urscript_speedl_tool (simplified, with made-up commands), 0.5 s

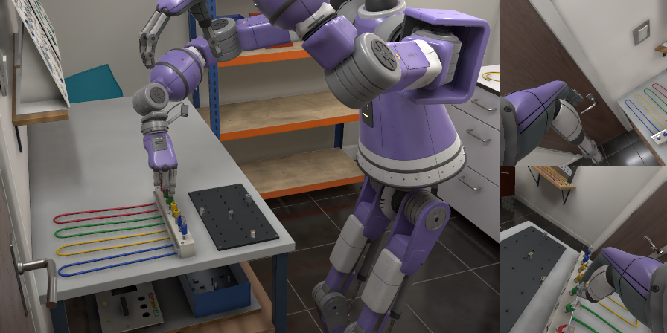R -198 690 1248, 0 100 0, 28 0 -96, 0, tips 14 38 124, 17 58 126, 6 45 63, -10 43 56. L -114 277 968, 0 100 0, 94 0 35, 96, tips 15 12 123, 21 -106 124, 4 -106 125, -13 -107 122. Base. Camera 773, 0 45 89, 100 1 0

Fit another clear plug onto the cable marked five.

right: speedl(in_tool([-0.002, 0.000, 0.016, 0.00, 0.00, -0.09]), a=5)
right: rq_move(255)
right: set_thumb([0.005, 0.015, -0.008])
right: set_index([0.003, -0.014, -0.009])
right: set_middle([0.000, 0.000, 0.000])
right: set_ring([0.000, 0.000, 0.000])
left: speedl(in_tool([0.000, 0.000, 0.000, 0.00, 0.00, 0.00]), a=5)
left: rq_move(0)
left: set_thumb([0.000, 0.000, 0.000])
left: set_index([0.000, 0.000, 0.000])
left: set_middle([0.000, 0.000, 0.000])
left: set_ring([0.000, 0.000, 0.000])
set_base([0.000, 0.000, 0.000])
